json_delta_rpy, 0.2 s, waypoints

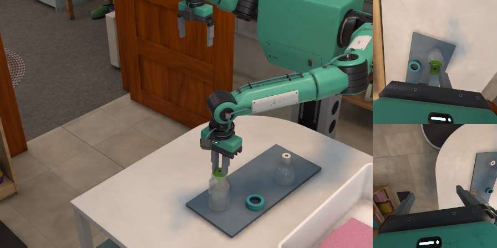R 457 -206 358, 0 0 -100, 0 100 0, 110. L 772 136 157, 0 -1 -100, 0 -100 1, 22. Base. Camera 1698 809 1065, -63 -54 -55, -64 77 -2

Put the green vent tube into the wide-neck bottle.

{"right": {"position": {"x": 0.2, "y": -0.4, "z": -0.3}, "rotation": {"roll": 0.0, "pitch": -0.1, "yaw": 0.0}}, "left": {"position": {"x": -0.2, "y": -0.9, "z": -4.0}, "rotation": {"roll": 0.8, "pitch": 0.3, "yaw": 0.0}, "grip": 0.33}, "base": {"forward": 0.7, "left": -0.1, "turn_left": 0.0}}
